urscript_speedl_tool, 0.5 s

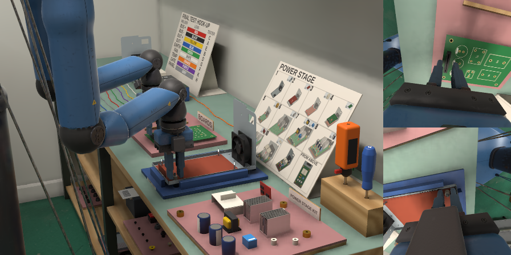R -63 652 1498, 0 100 0, -93 0 -36, 18. L -137 645 1829, 0 100 0, 92 0 39, 24. Base. Camera 704, -1 33 94, 100 3 0

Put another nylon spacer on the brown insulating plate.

speedl(in_tool([0.083, -0.058, -0.089, 0.00, 0.00, 0.00]), a=5) # right
rq_move(195) # right
speedl(in_tool([0.000, 0.000, 0.000, 0.00, 0.00, 0.00]), a=5) # left
rq_move(189) # left
set_base([0.000, 0.000, 0.000])
